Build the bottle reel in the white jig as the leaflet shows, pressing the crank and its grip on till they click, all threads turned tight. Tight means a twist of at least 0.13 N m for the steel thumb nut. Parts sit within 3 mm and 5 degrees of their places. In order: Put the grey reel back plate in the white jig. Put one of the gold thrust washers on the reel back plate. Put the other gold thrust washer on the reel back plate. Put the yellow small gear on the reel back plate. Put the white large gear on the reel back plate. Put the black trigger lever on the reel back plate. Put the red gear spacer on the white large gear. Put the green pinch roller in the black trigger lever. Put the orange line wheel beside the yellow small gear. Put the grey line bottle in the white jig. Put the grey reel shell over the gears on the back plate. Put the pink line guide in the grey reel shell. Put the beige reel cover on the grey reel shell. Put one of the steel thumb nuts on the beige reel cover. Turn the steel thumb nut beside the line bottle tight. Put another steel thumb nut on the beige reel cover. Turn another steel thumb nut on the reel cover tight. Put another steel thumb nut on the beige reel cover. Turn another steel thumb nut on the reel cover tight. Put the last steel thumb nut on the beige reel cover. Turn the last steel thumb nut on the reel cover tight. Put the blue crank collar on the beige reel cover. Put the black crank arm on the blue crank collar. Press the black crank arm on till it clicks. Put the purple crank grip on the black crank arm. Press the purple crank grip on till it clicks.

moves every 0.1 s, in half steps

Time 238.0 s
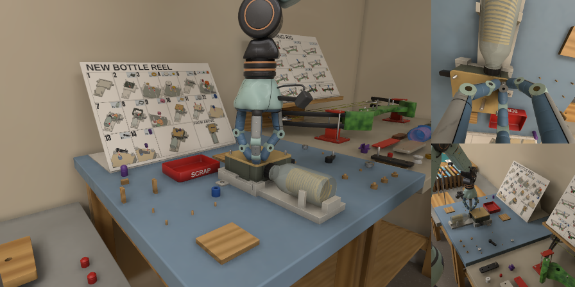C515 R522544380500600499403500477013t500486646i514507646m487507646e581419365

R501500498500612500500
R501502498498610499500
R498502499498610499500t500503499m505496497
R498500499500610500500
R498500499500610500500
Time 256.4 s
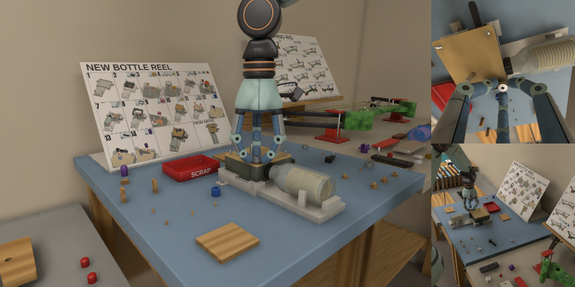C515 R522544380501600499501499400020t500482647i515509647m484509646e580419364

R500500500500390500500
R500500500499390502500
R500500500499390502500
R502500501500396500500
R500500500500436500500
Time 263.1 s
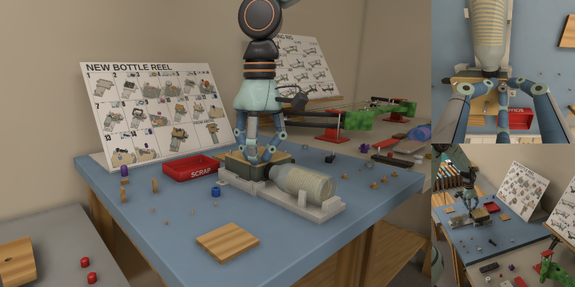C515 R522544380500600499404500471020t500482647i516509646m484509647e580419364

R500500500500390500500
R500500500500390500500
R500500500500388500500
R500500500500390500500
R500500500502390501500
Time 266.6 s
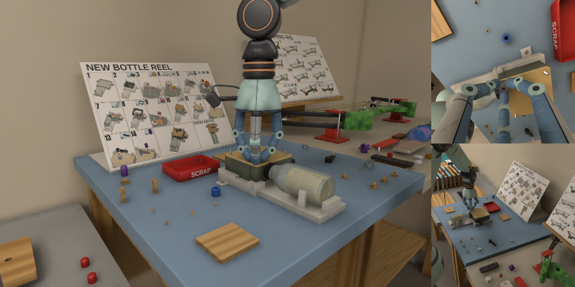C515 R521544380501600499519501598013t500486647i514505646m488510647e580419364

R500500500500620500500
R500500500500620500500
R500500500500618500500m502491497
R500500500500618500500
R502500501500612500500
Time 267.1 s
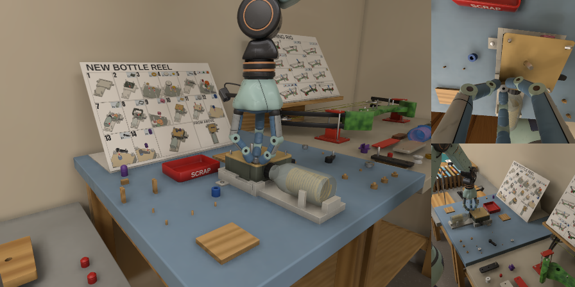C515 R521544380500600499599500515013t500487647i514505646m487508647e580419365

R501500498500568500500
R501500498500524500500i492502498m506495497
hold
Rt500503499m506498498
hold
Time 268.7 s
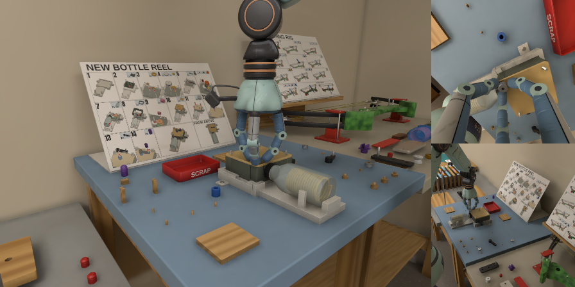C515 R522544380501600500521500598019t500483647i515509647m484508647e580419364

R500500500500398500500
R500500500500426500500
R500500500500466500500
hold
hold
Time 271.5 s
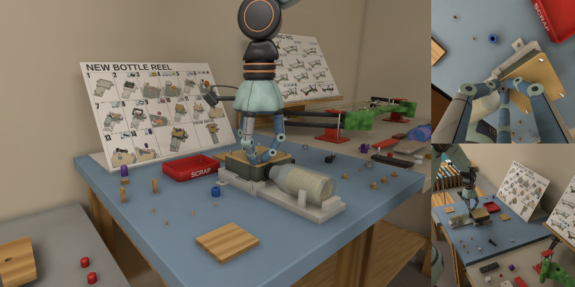C515 R522544380501600500553500585011t500486646i512505646m490510646e580419364

R498500499500524500500
Ri476494486m515480487
hold
Ri475495486m514479486
R500500500500504500500
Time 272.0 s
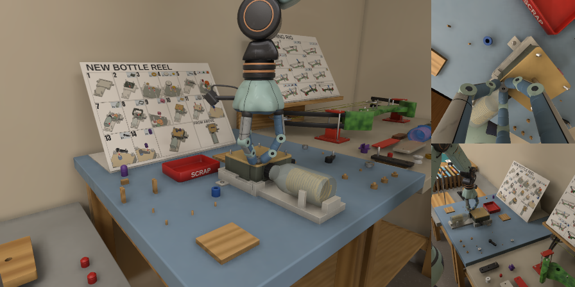C515 R521544380501600500562500579011t500487646i513505646m487505646e580419364

R500500500500520500500m518485487
R500500500500530500500
R500500500500520500500m519488487
R502500501500508500500
hold
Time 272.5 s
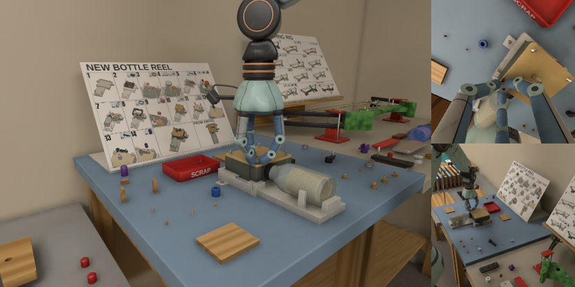C515 R521544380501600500573499569011t500487646i513505646m487505646e580419364

hold
R500500500500516500500
R500500500500530500500i475496486m520487487
R500500500500524500500
hold
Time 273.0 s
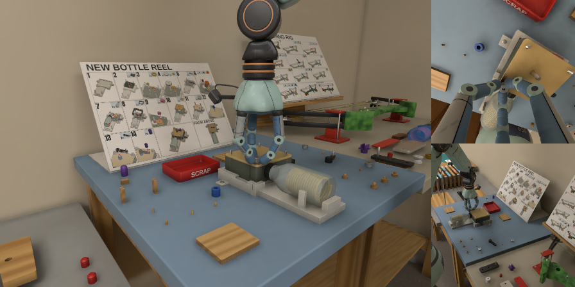C515 R521544380501600500581499558011t500488646i513504646m487506646e580419364

R503500499t501514492i474497486m520485486
hold
Ri473498486
R500500500500510500500
R500500500500526500500i473499485
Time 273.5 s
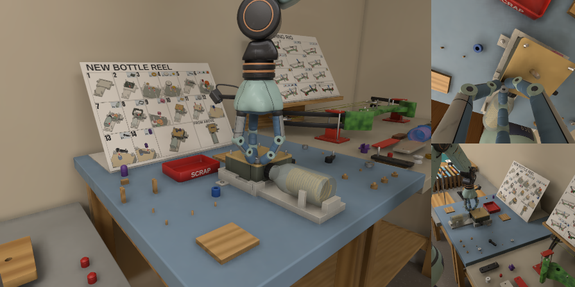C515 R521544380501600500585499552010t500488645i513504646m487507647e580419364

R500500500500526500500
R502500501500514500500
Rt501513493i472501485
hold
Rt501510494m524491484
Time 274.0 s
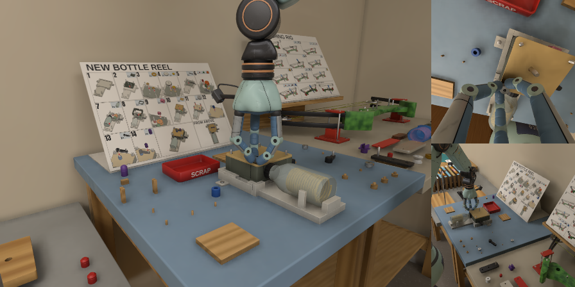C515 R521544380501600500590499544009t500490644i512505646m485501646e580419364

R504500500500510500500
R504500500500526500500t501509495m525493485
R504500500500528500500t501509495m524494486
hold
hold
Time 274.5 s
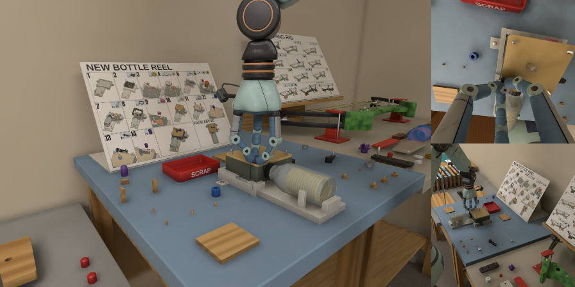C515 R521544380501600500595499530009t500490644i513504646m486503646e580419364

hold
R504500500500498500500t500504498i485498493m513496494
R504500500500496500500t500499500i499500500m500499500
Rt500498500i502501500m498501500
R502500501500498500500t500497500i503503500m496502500
R502500501t500490500i508508500m492507500
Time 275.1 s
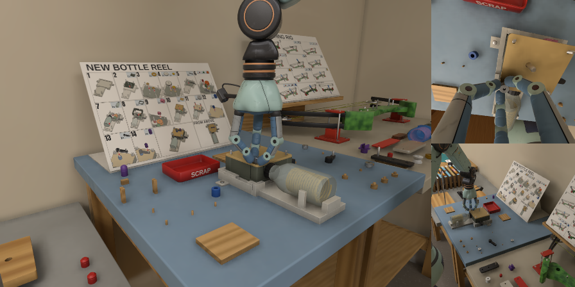C515 R521544380501600500595499532014t500487645i516503646m484503646e580419364

Rt500487501i509510500m492509500
Ri506508500m495507500
Rt500495501i502504500
Rt500503501i496499501m504500501
Ri496498500
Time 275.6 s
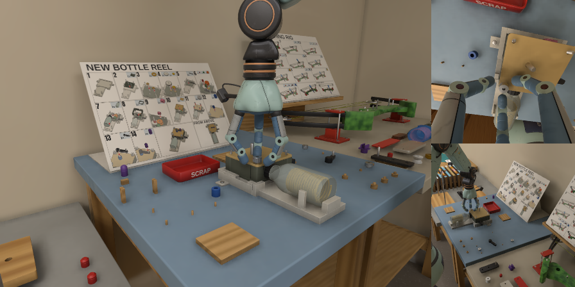C515 R522544380501600500595499533034t500475646i522512646m478511646e580419364

R500500500500492500500t500505500i496498500
R500500500498452499500m503499500
R500500500498410499500t500505498i493496497m507496497
R500500500500392500500t500503500i497498500m503498500
R500500500500388500500t500505498i493497497m507496497
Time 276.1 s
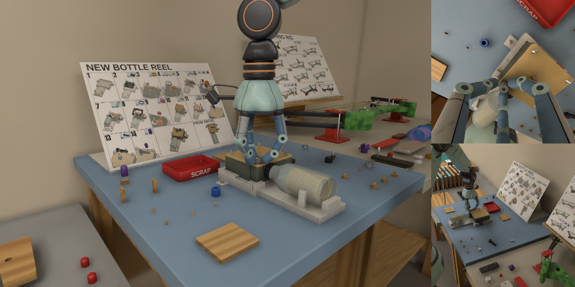C515 R522544380501600500562500578019t500482646i515508645m485508646e580419364

R500500500499388502500t500500501i500501501m500501501
R500500500499396502500i501501501
R500500500500436500500m499502501
hold
R500500500500496500500m499500500
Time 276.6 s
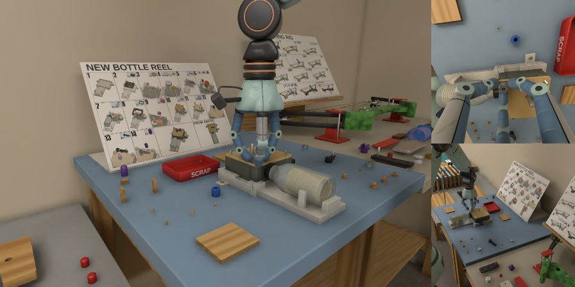C515 R522544379501600499496501600019t500482647i515509646m485509647e580419364

hold
hold
Rt500505500i496498500m504497500
R499500502
Rt500505500i496497500m504498500
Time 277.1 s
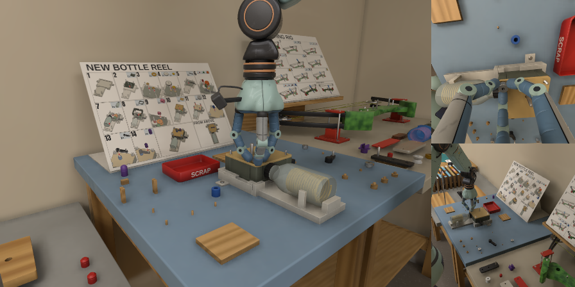C515 R522544380501600499495501600015t500485647i513508647m486508647e580419365

Rt500500499i498499500m500500499
Rt500509495i490494494m511494494
Rt500517490i480489486m521488486
Rt500520489i477487484m525486484
Rt500516492i482490489m520489488
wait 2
R500498500500502500500
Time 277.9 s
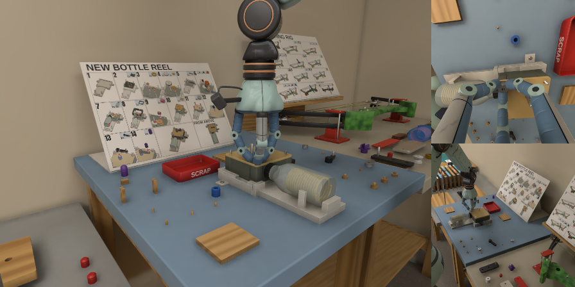C515 R521544380501600499495501600011t500487646i511507646m487507646e580419365

R500498500500516500500
R499500502500530500500
R500500500500536500500
R500500500500536500500
R500498500500536500500i480493488m518486487
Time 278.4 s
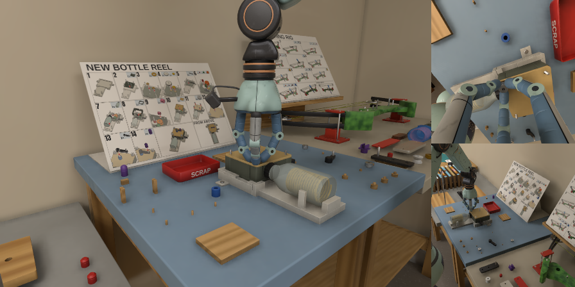C515 R521544380501600499524501597011t500487646i513504646m489509646e580419365

R500498500500536500500
R500500500500536500500
R500500500500536500500t500516491i476495486m519482485
R500498500500538500500t500518490i473494484m520480483
R499498502500534500500t500520488i470494481m522477480
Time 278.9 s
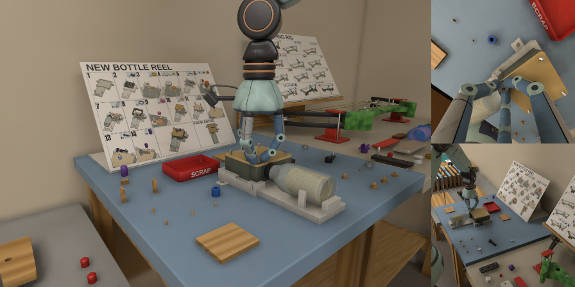C515 R521544380501600499556500583011t500488646i514501645m491511646e580419365

R501500503500522500500i470496481m520476480
R502500501i469497481m520474480
Ri469498482
Ri469499482m519473481
R500498500500504500500
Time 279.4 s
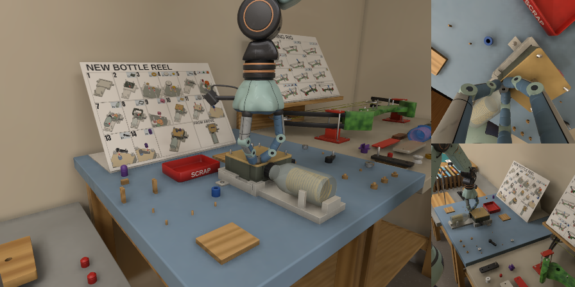C515 R521544380501600499561500579010t500488646i513501645m491511646e580419365

R500498500500518500500t501520488i469500482m518472480
R502500501500528500500
R502500501500522500500t501520488i468501482
hold
Rt501520488i468502482m518471479
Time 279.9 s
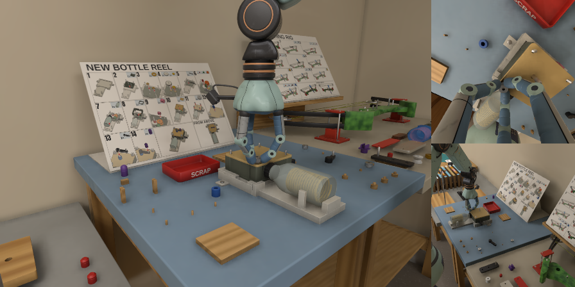C515 R521544380501600499572500570010t500488646i513503645m490510646e580419365

hold
R500498500500504500500
R500498500500518500500
R497500501500530500500t501522486i493481490m519479482
R501502506500522500500t500517490i502485498m522501489
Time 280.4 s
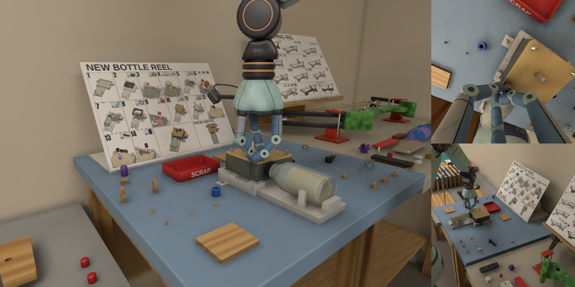C515 R521544379501600499579500561008t500493643i486506632m491489639e580419364

Ri503488499
R504500505500502500500
R503502507t500517490i500489497m525503488
Rt500490503i524507513m495517507
R503502507501496498500t500482502i532511513m487521506
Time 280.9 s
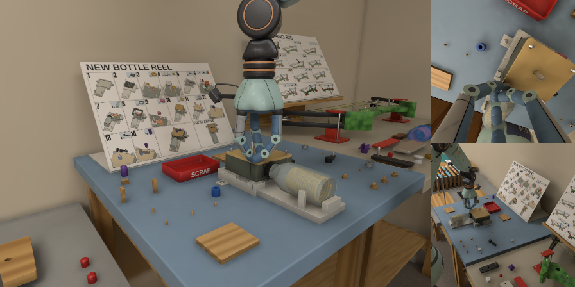C515 R521544379501600499582500558008t500490645i491503635m487491642e580419364

R503502507500494500500t500483502
Ri535514513
R495502511500498500500t500496501i539517514m498508501
Ri544519515
Rt500499500i550522515
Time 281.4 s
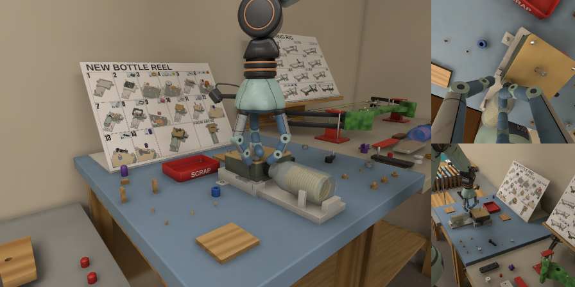C515 R522544378501600499580500560019t500475647i498502633m478512647e580419364

Ri555524515
Ri559526514
Ri535516515
Ri503503504
hold
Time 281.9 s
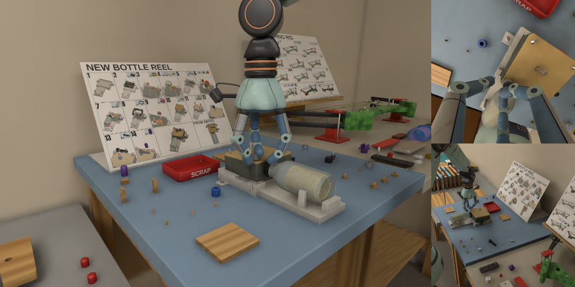C515 R522544378501600499580500560020t500475646i497501633m479512647e581419364

Ri504504505
Ri511507508
Ri512505509
Ri512504509
Ri513503509
Ri514502509
Ri514501509
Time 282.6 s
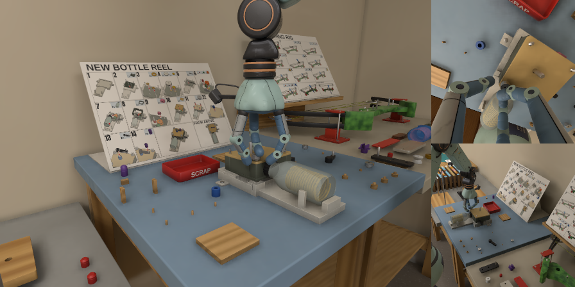C515 R522544379501600499580500560021t500475646i494500632m479512647e580419365

R497502505i514501509
Ri514501509
hold
R495500504
R495494504
R494490506
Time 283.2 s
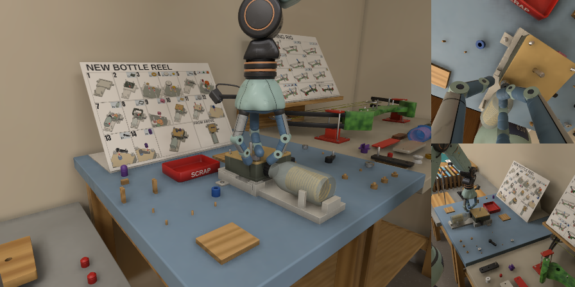C515 R522544379501600499580500560021t500475646i495499633m479512647e581419364

R496488507i514502508
R497488505i513503508
R496492502i512505508
Ri511507507
Ri509508506
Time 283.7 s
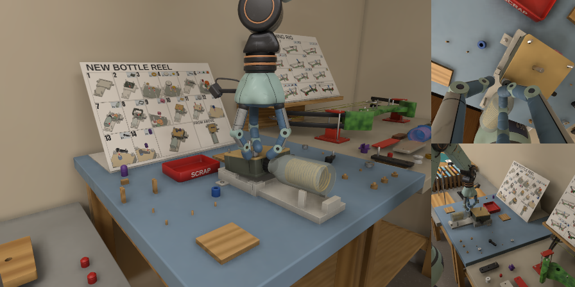C515 R522541379501600499580500560019t500475646i498500635m479512647e582418364

R497500505i508509505
Rt500504500i520510511m503498499
R500492504t500505498i514507509m508496497
R500486504t500513495i507502506m517490492
R499490506t500518491i497498499m524486486
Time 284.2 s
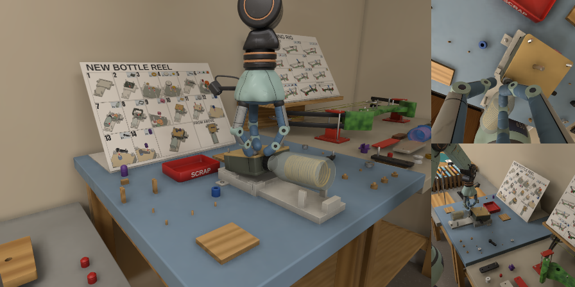C515 R522540379501600499580500560009t500481644i502501638m486508644e583418364

Rt500498502i519511510m496502503
Ri515509507
Ri513509506
hold
hold
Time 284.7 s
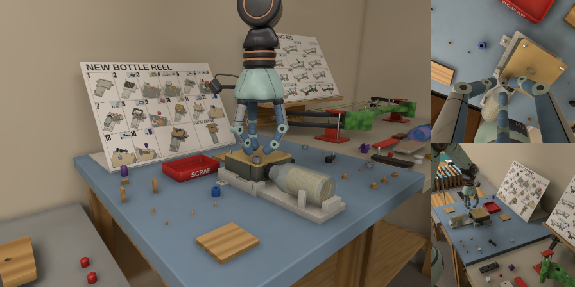C515 R521539380501600499580500560025t500479646i518510646m483510647e583418364

R500496500502500501500m499501500
R501492498
hold
R500498500
hold
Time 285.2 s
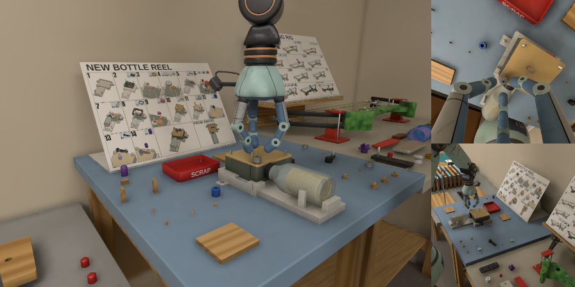C515 R522538380500600500580500560026t500479646i518511647m482511647e584417363

hold
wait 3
R500492500
R500488500
R502504501
R502522501
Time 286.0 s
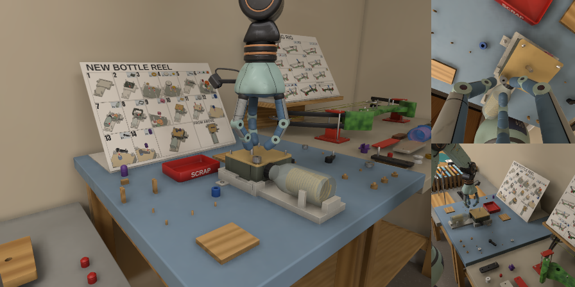C515 R522538380500600500580500560026t500479646i518511647m482511647e584417363

R499520502
R499508502
hold
hold
hold
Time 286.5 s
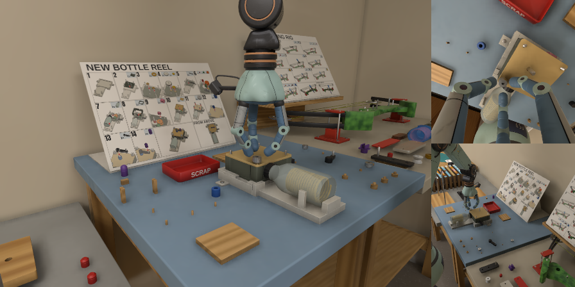C515 R522540380500600500580500560026t500479646i518511647m482511647e583418364

hold
hold
R500502500500464500500t500503499i496498498m504498498
R501502498500428500500t500510496i488493494m513493494
R501502498500418500500t500504498i494497497m506496497
R500502500500416500500t500510495i487493493m513492493
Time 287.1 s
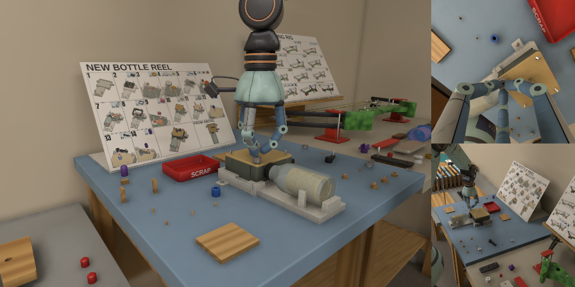C515 R522541380501600500541500591010t500485644i511506643m490506643e583418364

R502500501500416500500t500499501i501501501m499500501
R502500501500424500500t500505498i494496497m506496497
R500500500500454500500t500493504i509505505m491506505
Ri508505505
R500500500500498500500
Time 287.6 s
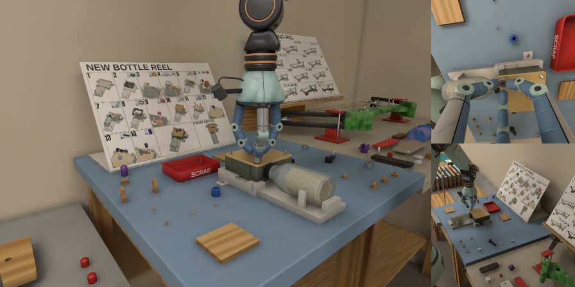C515 R522541380501600500497501600017t500483646i514508645m486508645e583418364

hold
R500502500m498501501
R500514500i501500500
R500524500
R500516500
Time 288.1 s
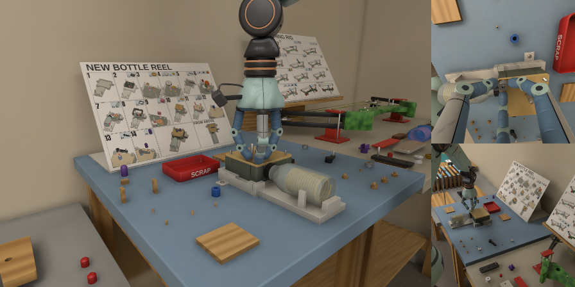C515 R522544380501600499497501600021t500481646i516509647m484509647e581419364

hold
hold
R500500500t500504500i496498500m504497500
R500502500
Rt500505500i496498500m504497500
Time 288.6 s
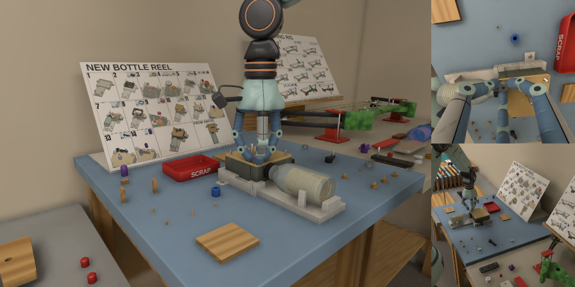C515 R522544380501600500497500600015t500485646i514508647m486508647e581419364

Rt500505500m505497500
Rt500504498i494496497m506497497
Rt500512494i483490490m516491490
Rt500518488i475486482m524487482
Rt500514492i480488487m519490487
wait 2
Rm519492489
hold
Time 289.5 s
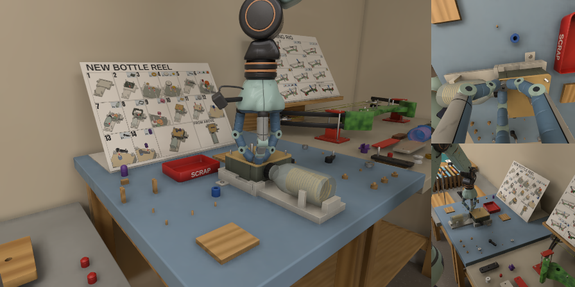C515 R522544380501600500497500600011t500487646i512508646m488505646e581419365

R500500500500502500500
R500500500500516500500
R500498500500530500500i481487487m520492488
R500498500500536500500
R500500500500536500500t500515492i478488486m520490487
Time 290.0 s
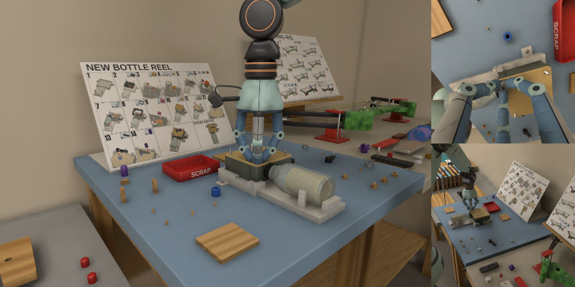C515 R522544380501600500520500598011t500487646i514505646m490507646e581419364

R500500500500536500500i477489485m519489487
R499500502500536500500t500516491i475490484m518488487
R497500501500536500500t500518490i472490482m519486485
R499500502500536500500t500520488i469489479m521484483
R499500502500536500500i469490480m520482483
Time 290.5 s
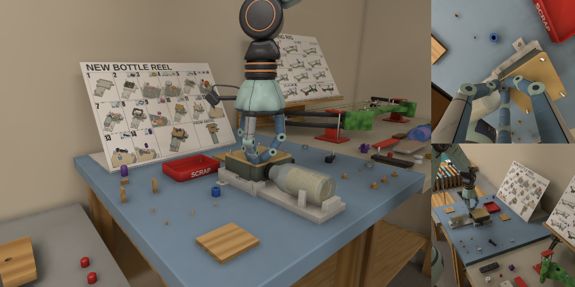C515 R522544380500600500551500586011t500487646i514503645m492509645e581419364

R499498502500534500500i469492480
R500498500500522500500i471494482m520480482
hold
Rt501519489i470496482m519478482
hold
R502500501500502500500t501519489i469497482m519476482
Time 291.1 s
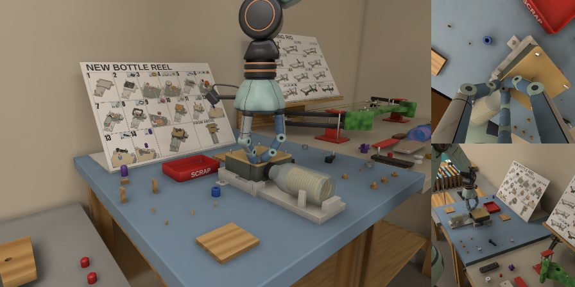C515 R522544380501600500562500578010t500487645i514502645m492510646e581419364

R502500501500516500500
R500500500500530500500t501519488i469498481m518475481
R502500501500522500500
R502498501500508500500t501519489i468500482m518473481
hold
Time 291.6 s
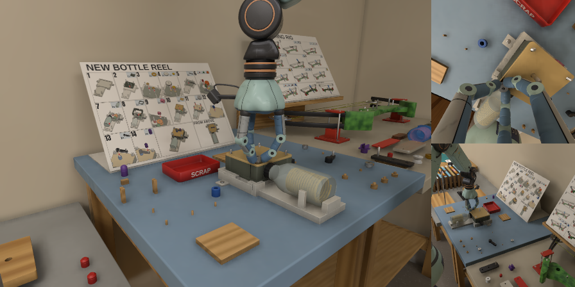C515 R522544380501600500573500569010t500487645i513501645m492510646e581419365

Rt501519489i468502482m517472481
Rt501515492i474499486m516479485
R503500499500498500500t500505498i492499497m505493497
R503500499500496500500t500499500i501501500m499500500
Rt500497500i502502500m497502500
Rt500496500i503504500m495502500
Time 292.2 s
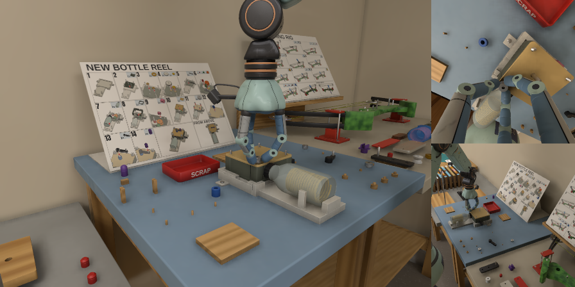C515 R522544380501600499571500570016t500484646i517501646m490512646e581419364

Rt500489500i508509500m487504500
Rt500489500i509510500m489502500
Rt500494501i505509501m492501501
Ri501505501m496499501
R500496500
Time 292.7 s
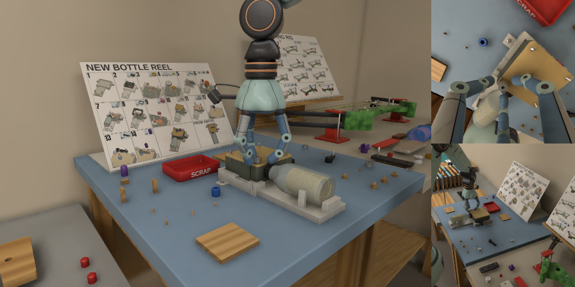C515 R522544380501600500571500570036t500474647i523513646m478513647e581419364

R502474501500498500500
R510452504500490500500i499500500
R537458516500466500500
R566474530500442500500
R584492539500426500500
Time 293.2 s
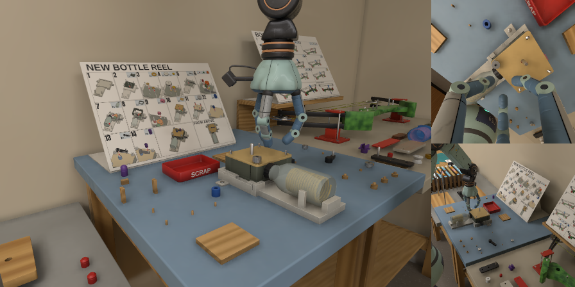C515 R532535384500600499546501589035t500475647i522513646m478513647e591414363

R591502543501418498500
R593508544503414499500
R593508544503414499500
R596508543501414498500
R594508542501414498500
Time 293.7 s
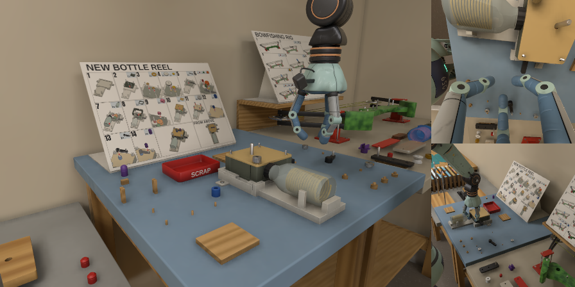C515 R558537396499600499467500594035t500475647i522513646m478513647e604410362

R593508544501414498500
R593508544502416497500
R595508545504414498500
R596508543504414498500
R596508543502414497500
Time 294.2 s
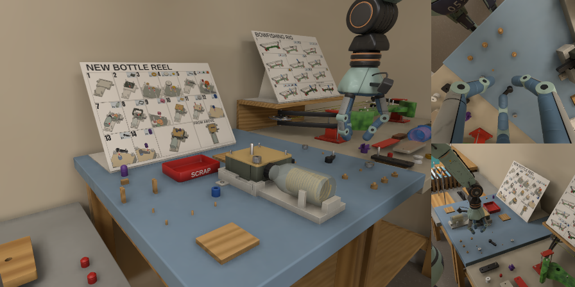C515 R584539408499600500409499542035t500475647i522513646m478513647e611409360

R588512541502420497500
R565526531501440498500
R539538520501464498500
R517528511502484497500
R505510503
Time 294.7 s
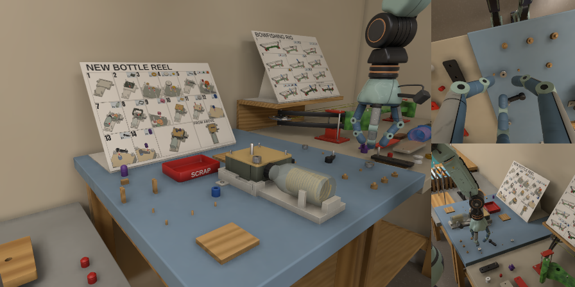C515 R597546414499600500400499503035t500475647i522513646m478513647e611410367

R501500498501498498500
hold
hold
hold
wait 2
R499520502t500503499i498499499m503498499
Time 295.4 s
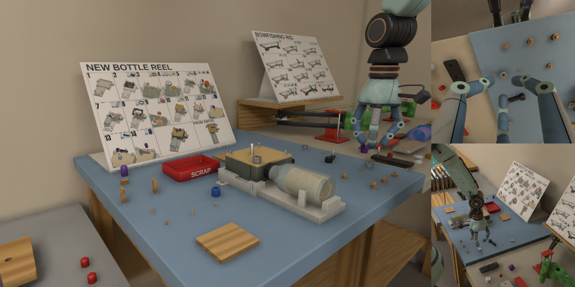C515 R597546413500600500400500503035t500475647i522513646m478513647e611410367

R496540502t500506498i495497498m506496498
R496550502t500502499i498499499m502499499
R499548502t500504499i496498499m504497498
R500540500t500499501i501501501m500500501
R501528498t500503499i497498499m504498499
